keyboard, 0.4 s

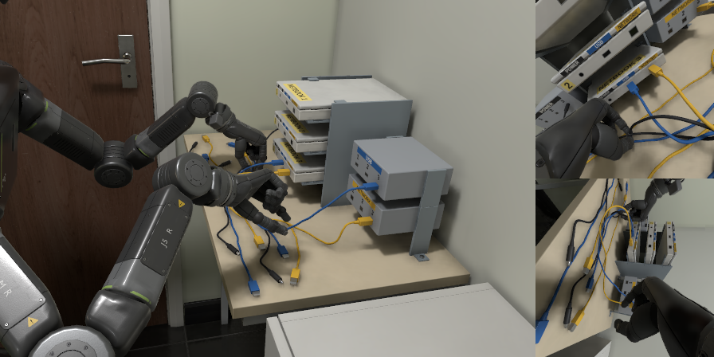R 47 468 742, 78 62 -9, 18 -7 98, 12, tips 15 27 125, 15 66 125, 6 43 74, -10 40 66, -21 39 59. L -11 547 1107, 12 99 -4, -97 11 -20, 0, tips 15 -35 124, 16 -55 126, 7 -44 70, -10 -41 61, -21 -39 56. Base. Camera 576, 2 46 89, 100 -4 0

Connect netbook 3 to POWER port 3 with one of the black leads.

L> a2 r13 s1 i2 e2 l1 x1 thumb 0 -3 -1 index 1 2 -1 middle 0 0 -4 ring 0 -1 -4 little 0 -1 -3
